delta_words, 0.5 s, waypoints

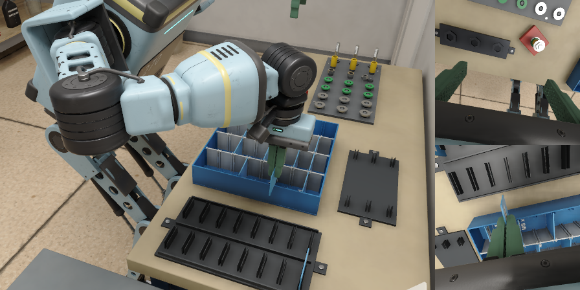R 112 510 603, -1 100 -1, -93 0 35, 1. L 229 386 1161, 0 100 0, -34 0 -94, 110. Base. Camera 631, 0 60 80, 100 0 0

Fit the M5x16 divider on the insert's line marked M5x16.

R left 5 down 11 away 200 tipaway 0 close 1 L down 1 B500500500
